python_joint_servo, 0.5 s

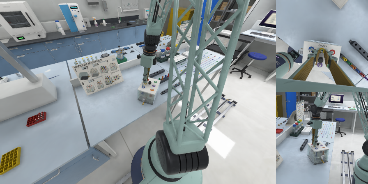R joints 25 21 129 5 30 116, 538 -226 197, 3 3 -100, 56 -83 -1, 22. Torso joints 159. Base. Head -33 48. Camera 47 168 727, 57 -36 -74, -54 -84 0
arm.servo_j([0.443, 0.366, 2.244, 0.084, 0.521, 2.027])
arm.gripper.move(0.022)
torso.move(0.159)
base.move(0.000, 0.000, 0.000)
head.move(-0.568, 0.835)

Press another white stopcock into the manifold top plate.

arm.servo_j([0.474, 0.325, 2.209, 0.077, 0.603, 1.875])
arm.gripper.move(0.028)
